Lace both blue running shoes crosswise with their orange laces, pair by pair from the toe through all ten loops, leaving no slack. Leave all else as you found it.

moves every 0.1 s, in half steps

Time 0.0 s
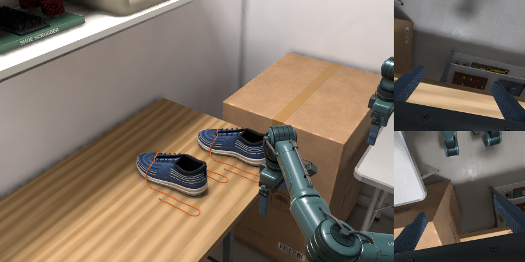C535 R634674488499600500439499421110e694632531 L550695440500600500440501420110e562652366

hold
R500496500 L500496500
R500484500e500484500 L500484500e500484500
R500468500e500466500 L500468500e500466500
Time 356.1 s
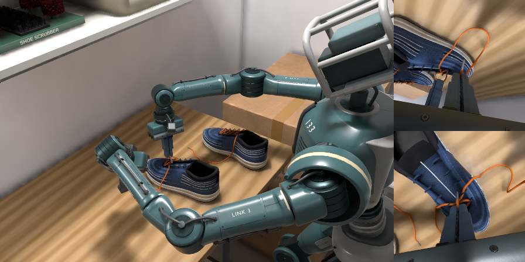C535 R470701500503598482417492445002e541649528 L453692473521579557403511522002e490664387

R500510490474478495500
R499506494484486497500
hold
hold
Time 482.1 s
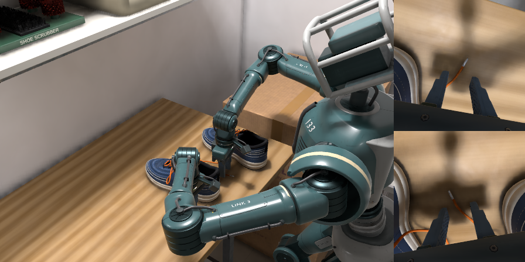C535 R517723502499600500453500412036e561642558 L489723455500600500442500419035e490656381

R500500500500498500476 L500500500500500500480
R500504502500486498500 L500504500500506498500
R500508502498472498500 L500510500500512498500
R500512502498466498500 L500512500500516500500
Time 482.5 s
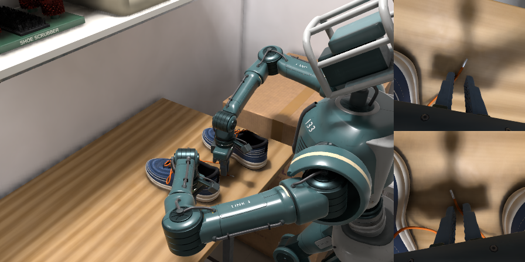C535 R517724502500600500465500406012e561643558 L489724455501600500437500422016e490656381

R502512502500466500500 L502512502500516500500
R502510502500474500500 L502512502502512500500
R500510502500482500500 L500512502502508500500
R500512502500490500500 L500512500500504500500
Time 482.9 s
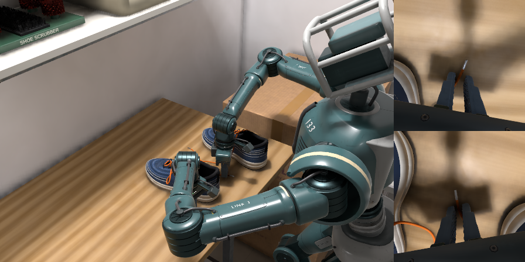C535 R517726503500600500482500402012e561644558 L489727456500600501431501428015e490657381

R500510500 L500512500
R500506500
hold
R500502500500500500488 L500502500500500500484
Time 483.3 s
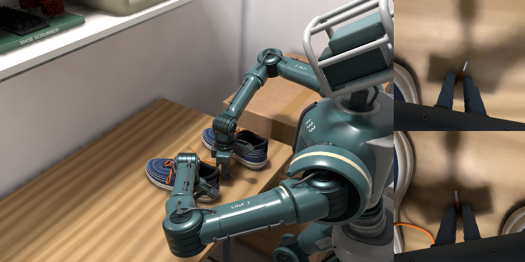C535 R517727503500600500483500401012e561645558 L489728456500600500431500428015e490658381

hold
hold
hold
hold
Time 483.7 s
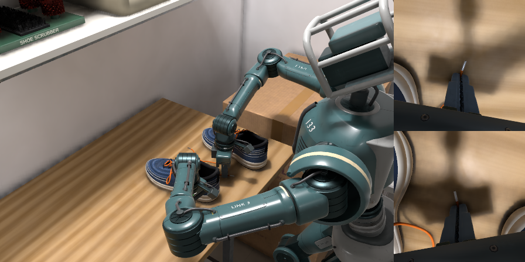C535 R517727503500600500483500401002e561645557 L490728456500600500431501428002e490658381

hold
hold
hold
hold
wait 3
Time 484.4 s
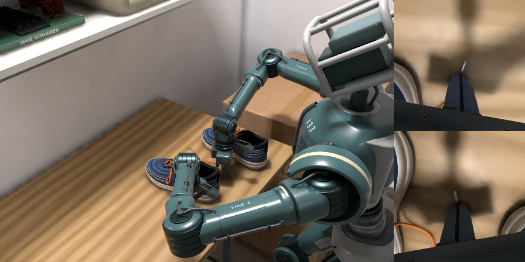C535 R517727503500600500483500401002e561645558 L490728456501600501431501428002e490658381

hold
R498452502 L498462500
R493404505500502498500e511444506 L498422500
R478386510500506500500e513434505 L494408501500508500500
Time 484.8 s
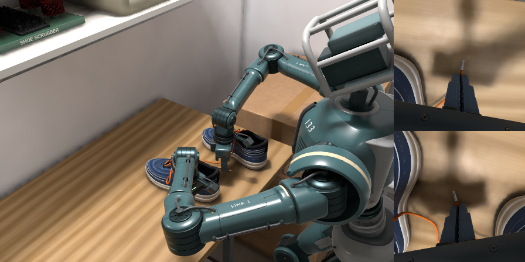C535 R517717503501600500482500402002e562639558 L489720456500600500431500428002e490655380

R459396521500510500500 L483416503500516500500
R437408533500516500500 L467428504500528498500e497464506
R421416542500522500500 L452436505498540498500e496464509
R415426539500526500500 L444444506500548500500
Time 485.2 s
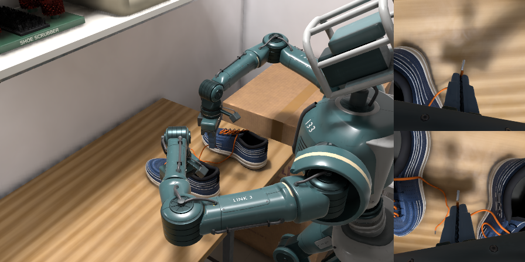C535 R505696510501600500471500404002e562630557 L483704456501600500418501443002e489647381

R415436533502532500500 L440450505502550500500
R413454518502540500500 L444454506506548501500
R416472505502550502500 L450460509512546500500
R423490490502556502500 L457468512518542499500
